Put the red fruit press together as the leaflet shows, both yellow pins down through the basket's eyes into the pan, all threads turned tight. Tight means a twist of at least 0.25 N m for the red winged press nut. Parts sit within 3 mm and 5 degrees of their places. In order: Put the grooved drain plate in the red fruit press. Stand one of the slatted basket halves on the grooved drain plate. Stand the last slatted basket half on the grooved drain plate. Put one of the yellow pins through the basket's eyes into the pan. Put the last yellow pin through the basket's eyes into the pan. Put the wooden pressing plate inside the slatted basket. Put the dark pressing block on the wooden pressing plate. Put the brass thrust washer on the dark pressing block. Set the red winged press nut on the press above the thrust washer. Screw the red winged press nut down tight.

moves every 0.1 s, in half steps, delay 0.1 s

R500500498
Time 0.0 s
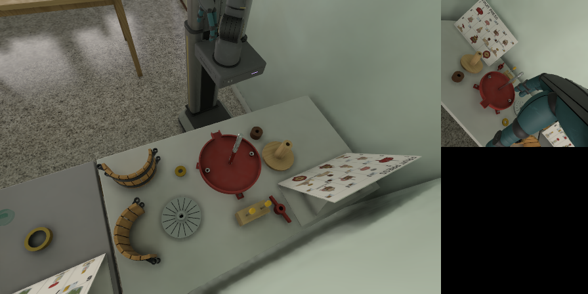C561 R501598410500600500551500414081t513490603i518589604m503590605e530572492

hold
Ri501500500
R501500498m501500500
Ri502500500m502500500
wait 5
R500494498
R500480498e500482500
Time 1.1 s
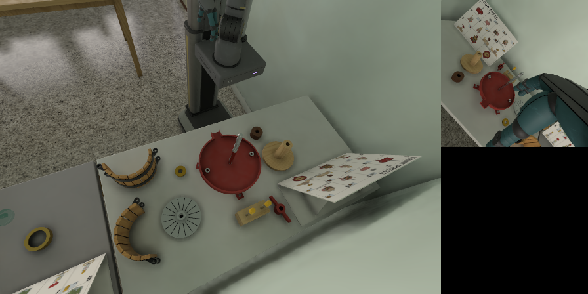C561 R502598410500600500551500414081t513490603i520589604m505590605e530572492

R500462498e500464500
R501446498e500448500
R501440498e500446498
R501442498e500448498
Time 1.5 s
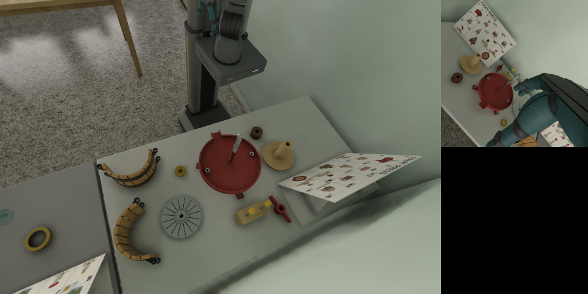C561 R502591410500600500551500414081t513490603i520589604m505590605e529565492

R500454498e500450500
R500474498e500462502
hold
hold
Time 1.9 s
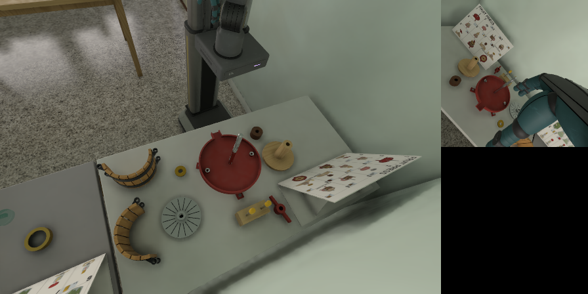C561 R501584410500600500551500414081t513490603i520589604m505590605e530559492

hold
hold
hold
B501499500
B506493498
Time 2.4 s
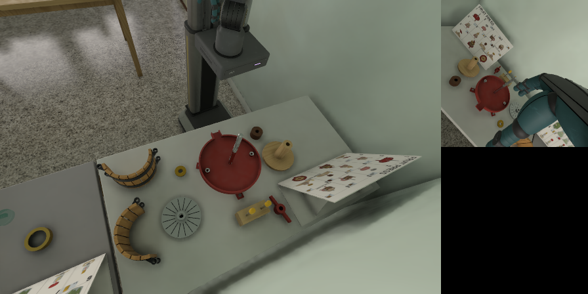C561 R501584410500600500551500414081t513490603i520589604m505590605e530558492

B513483495
B521472492
B527463490
B533455488
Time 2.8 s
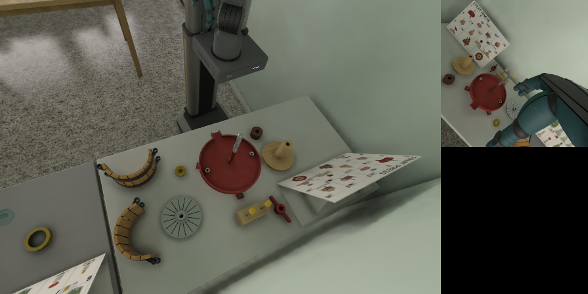C561 R495584399500600500549500413081t513490603i520589604m505590605e525558480

B538450486
B541446485
B542445485
B541445485
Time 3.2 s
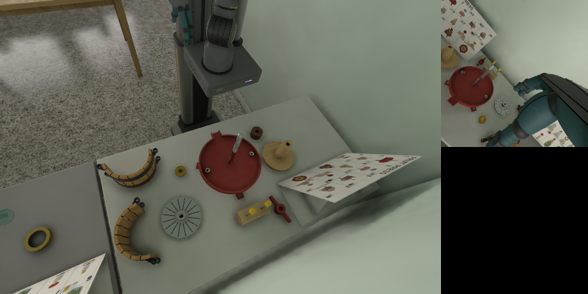C561 R481584376500600500545500411081t513490603i520589604m505590605e514558456

B538448486
B534453487
B530460489
B524469492
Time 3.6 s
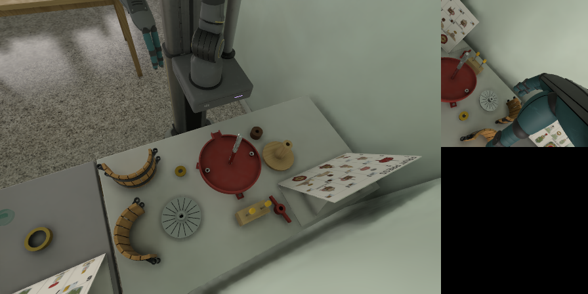C561 R467584355500600500542500409081t513490603i520589604m505590605e503558434

B516479495
B508490497
hold
hold
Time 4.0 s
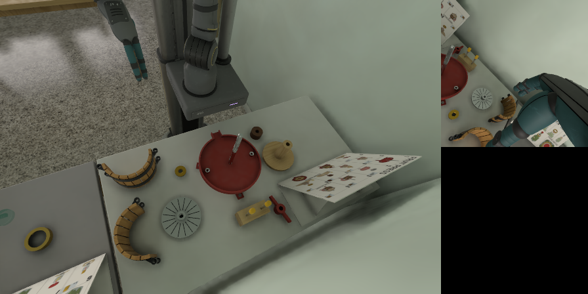C561 R463584349500600500541500409081t513490603i520589604m505590605e500558428

hold
hold
R503518485501502498500t500501500i500496501m500498500
R508538473501504496500t500507501i500490501m500493500
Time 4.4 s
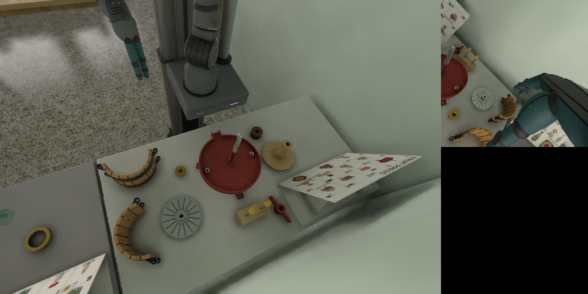C561 R464585349500600500541500409081t513490603i520588605m505589605e500558428

R514568456502506491500t500512501i500486501m500488500
R517588440504506489500t500514501i500488500m500488500
R521604431505508486500t500506500i500496500m500490500
R522612427505508485500t500505500i500497500m500495500
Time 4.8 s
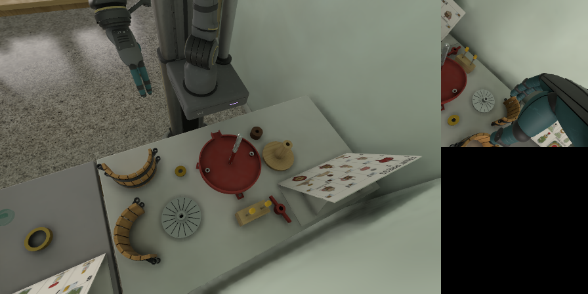C561 R466598341507600502537499407059t513503605i520574605m505576605e499557424

R522614427503510485500t500503500m500499500
R522614427503510485500t500510500i500494500m500497500
R522614427503510487500t500503500i500500499m500498500
R522614427503510485500t500508500i500497500m500495500
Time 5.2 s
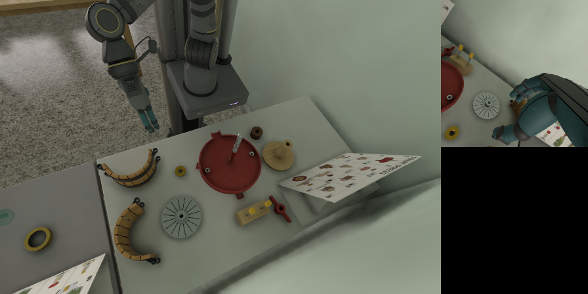C561 R470618328516599504532499405050t513509605i520570605m505573605e495556413

R522614427503510485500t500497500i500502500m501500500
R521614425503510485500m500501500
R523614425503510485500t500495500i500502500
R522614427503510485500
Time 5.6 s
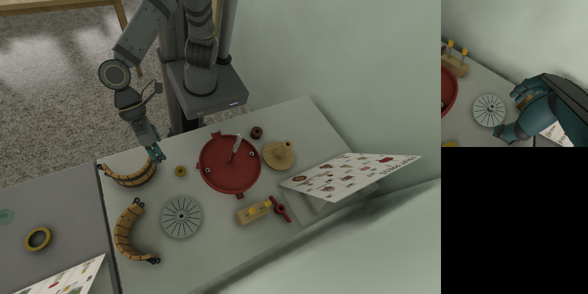C561 R474638316525597505527498404052t513507605i520572605m505572605e492559396

R522614427503510485500
R522614427503510487500
R522614427503510487500
R522614427503510485500
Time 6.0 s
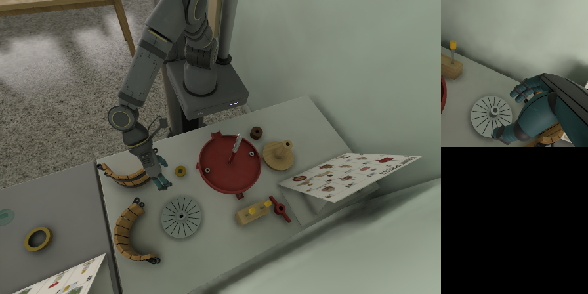C561 R478658303534594506521499402054t513506605i520572605m505573605e488568378

R522614427503510485500
R522614427503510485500
R520610429503510485500
R519604432501510487500
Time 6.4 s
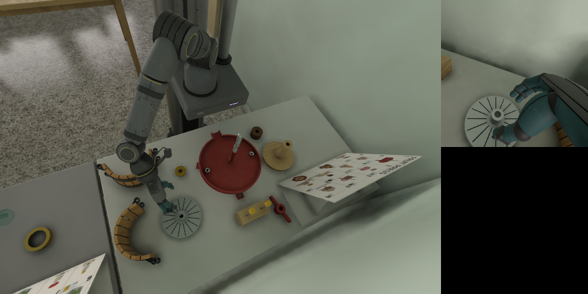C561 R482678291543590507516500401054t513506605i520572605m505573605e483583363

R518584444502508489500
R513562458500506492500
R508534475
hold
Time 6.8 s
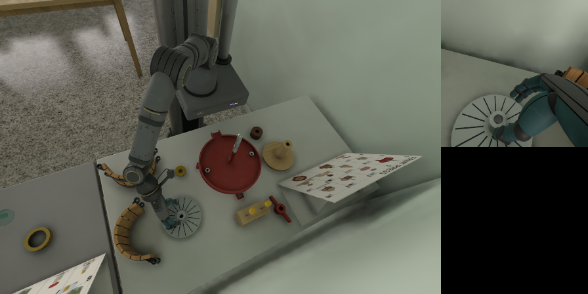C561 R485690283548588507512501401054t513506605i520572605m505573605e481594356

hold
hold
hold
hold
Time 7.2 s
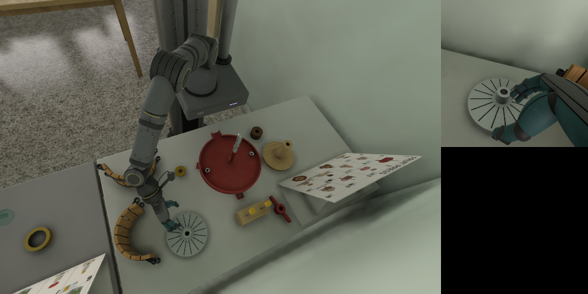C561 R485691282548587506512500401054t513506605i520572605m505573605e481596355

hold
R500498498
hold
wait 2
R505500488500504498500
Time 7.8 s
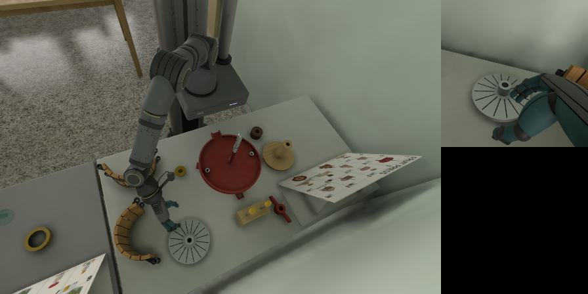C561 R485691282548587506512500401054t513506605i520572605m505573605e481596355

R512500472501508496500
R521500452500516492500
R528500436500520490500
R532500429499524488500
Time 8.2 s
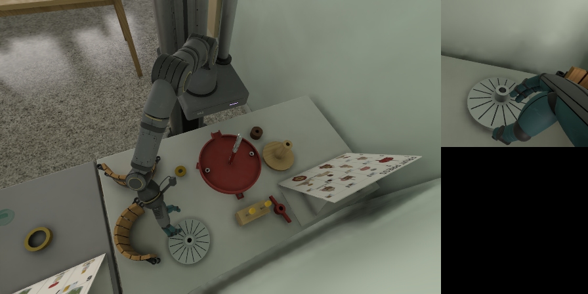C561 R488691275552585502504500400054t513506605i520572605m505573605e482599354

R530502429500524490500
R525502443500520492500
R518500457501514494500
R510500475499508496500
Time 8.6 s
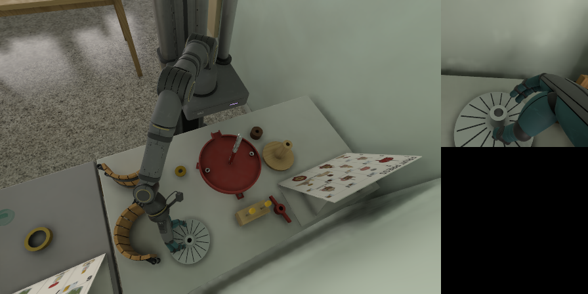C561 R492691264556582496492500400054t513506605i520572605m505573605e485605351

hold
hold
hold
hold
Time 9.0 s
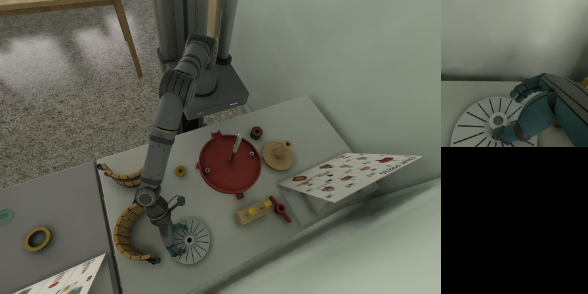C561 R493691263557582495491500400054t513506605i520572605m505573605e485606351

hold
R504512501t500505500i500495500m500495500
R508524500
R513540501i500495500m500495500
R515544501t500504500i500495500m500495500
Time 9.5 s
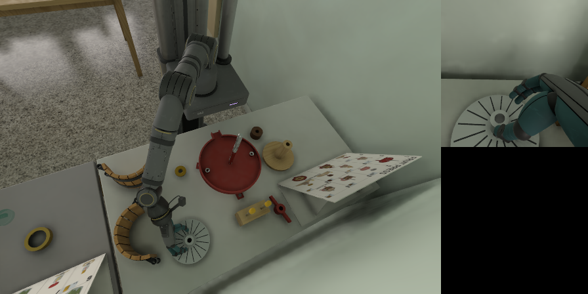C561 R494693263557582495491500400046t513510605i520568605m505569605e485607351

R513542501t500504500i500495500m500495500
R510534500t500504500i500495500m500495500
R506522501t500504500i500495500m500495500
R504510499t500504500i500495500m500495500
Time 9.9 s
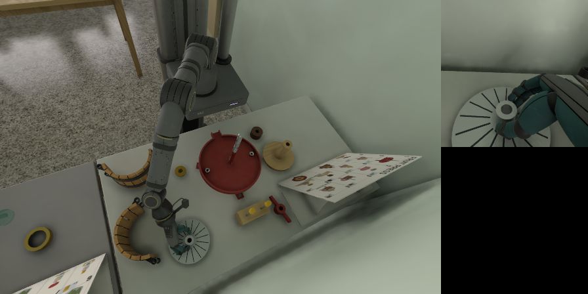C561 R496701263557582495491500400035t513515605i520562605m505562605e485614349

Rt500504500i500495500m500495500
Rt500505500i500495500m500495500
Rt500505500i500499500m500495500
Rt500505500m500500499
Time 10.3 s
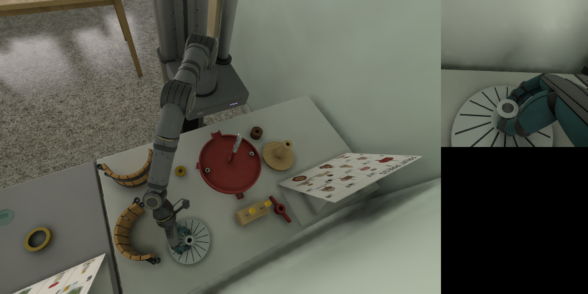C561 R496701263557582495491500400027t513518605i520558606m505558606e485614349

Rt500507498i500495499m500496498
Rt501515496i499490498m500492497
Rt502521493i498487496m500488496
hold
Rt502522493i499487496
R500494500m499489496
R500478500500496500500
R500452500500494500500
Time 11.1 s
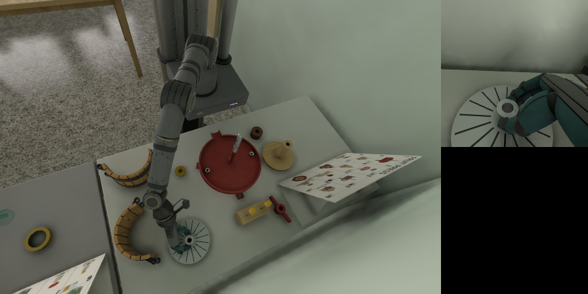C561 R496701263557582495491500400024t513520604i521557605m505556605e485613349

R500416498500488500500
R500386500500486500500
R500366500500482500500
R500358502500482500500
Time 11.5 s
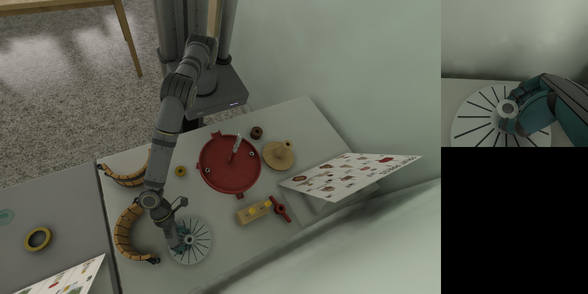C561 R497687263557582499497500400023t512520604i521556605m505556605e486603351

R501358506500480500500
R505360513500478500500
R512364526500474498500
R520368540500472500500
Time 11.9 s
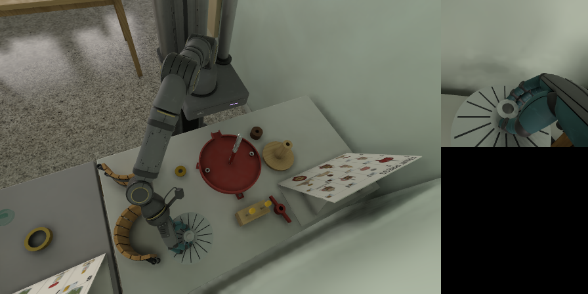C561 R497664264557582505510500400023t512520604i521556605m505556605e488592356

R528378557500468500500e519434537
R535386570502466500500t505522493
R544400582502464500500
R549412593502464500500
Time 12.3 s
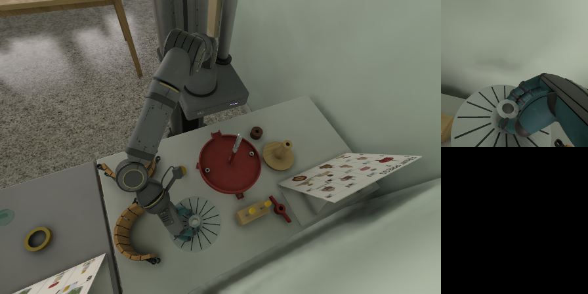C561 R501645273555582514525500403023t512520604i521556605m505556605e490583361

R553426602500464500500
R557436608500462498500
R558442612500462498500
R560446611502462500500
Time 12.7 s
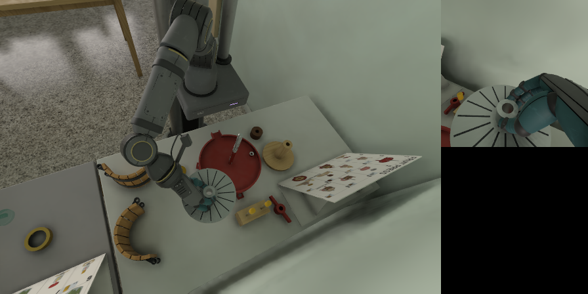C561 R512631292550582527548500412023t513520604i521556605m505556605e494569375

R560446611502464500500
R560448611502462500500
R560446613502462500500
R558450612500462500500
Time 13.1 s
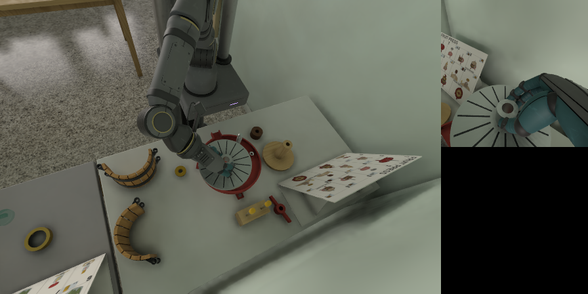C561 R522622312543582537566500424023t513520604i521556605m505556605e497561388

R557464608500464500500
R552484597500468500500t504522493i497487496m500491497
R537510567502478500500
R519530535502488500500
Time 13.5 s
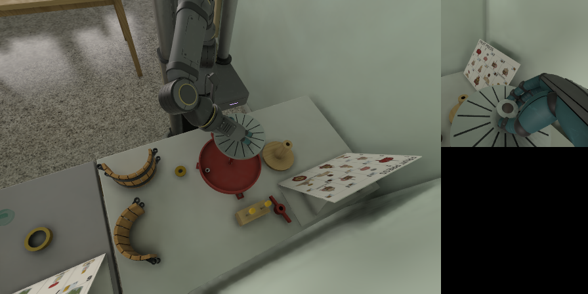C561 R531617331535582545579500439023t513520604i520557605m505556605e498558399

R505528511
R500516500
hold
hold
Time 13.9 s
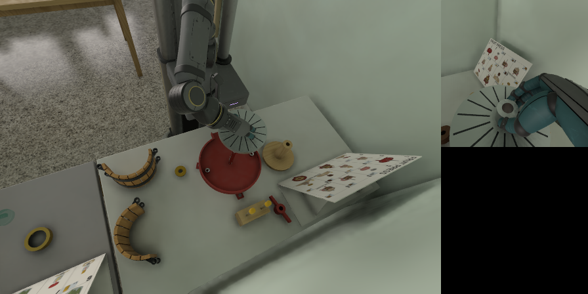C561 R533622333533582547581500442023t513520604i520557605m505555605e498558398

hold
R500502500494500501500
R500510500491500504500
R500516500489500505500
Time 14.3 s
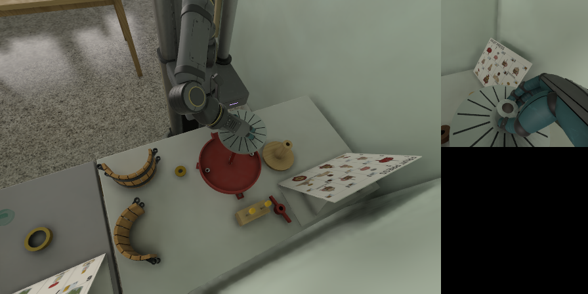C561 R533623333533583544581499442023t513520604i520557605m505555605e498558399

R500520500
R500522498496500501500
R500524498
R500526498
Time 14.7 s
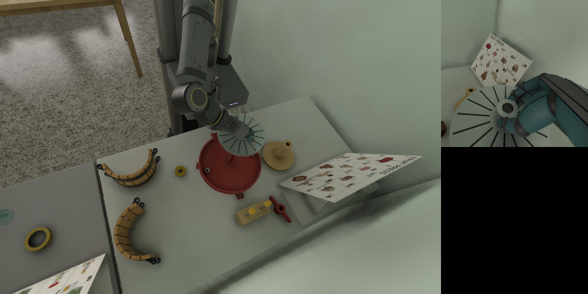C561 R533627333531585542581498442023t513520604i520557605m505555605e498558398

R500528500
R500540498
R498552499
R498568499
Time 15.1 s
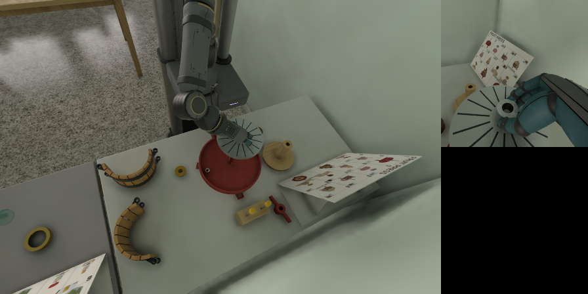C561 R533633333531585542581498442023t514520605i520557605m505555605e499558397

R500578498
R500586500
R500588500
R500588500
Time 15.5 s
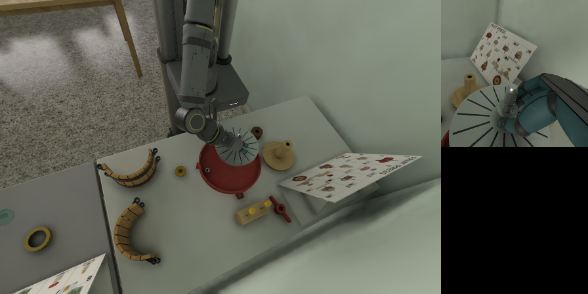C561 R533649333532585542581498442023t514520605i520557605m505555605e499562387

R500588500
R500588498
R500588498t502522493
R498586499
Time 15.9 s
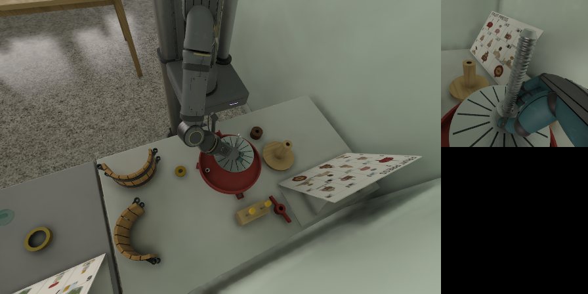C561 R533665333531585542581498442023t514520605i520557605m505555605e499567377

R498580500
R500566500
R500548500
R500534500
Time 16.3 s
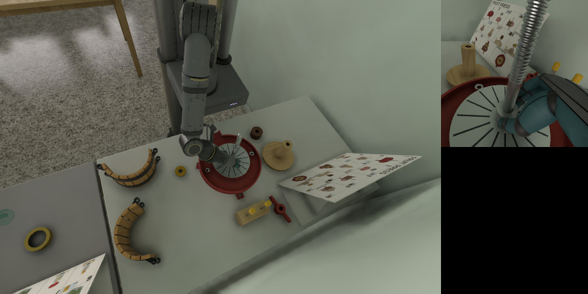C561 R533678333531585542582499442023t513520604i520557605m505555605e498574368

R500524498
R500514498
hold
hold
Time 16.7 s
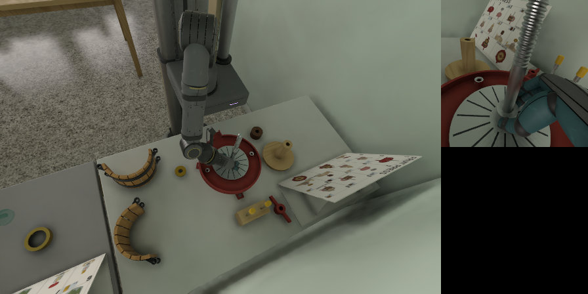C561 R533681333531585542581498442023t513520605i520556605m505555605e498576366

hold
R500502500t501512497i499493498m500496498
Rt499500500i500499500m500499500
Rt500499500i500501500m500501500
Rt500499500i500502500m500502500
Rt500498500i500502500m500503500
Rt500498500i500503500m500503500
Rt500493500i500508500m500509500
Rt500491500i500510500m500511500
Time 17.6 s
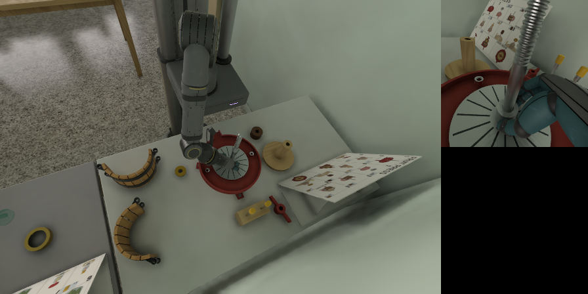C561 R533682333531585542581498442031t513517605i520560606m505559605e498576366

Rt500493500
hold
hold
hold
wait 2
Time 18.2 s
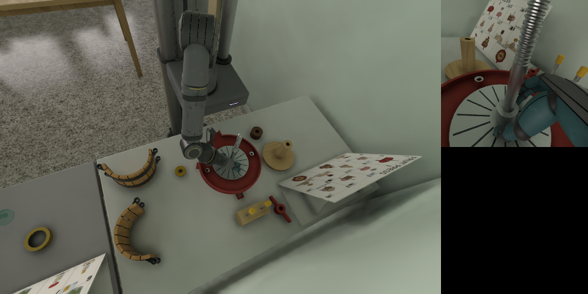C561 R533682333531585542581498442048t513509605i520569606m505569605e498576366

R497488497
R494470493500504500500
R487442487502510500500
R476418477504520499500
R463406466504528499500
